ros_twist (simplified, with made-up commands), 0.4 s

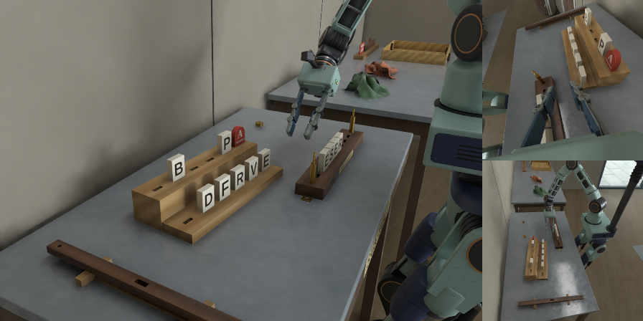R 401 -23 923, 4 73 -68, 100 -6 -1, 36. Base. Camera 84 958 1292, 40 -82 -41, -89 -45 1

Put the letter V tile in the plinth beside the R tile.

twist: {linear: {x: 0.108, y: 0.182, z: -0.008}, angular: {x: -0.02, y: -0.02, z: -0.10}}
gripper: {position: 0.036}
cmd_vel: {linear: {x: 0.000, y: 0.000}, angular: {z: 0.000}}
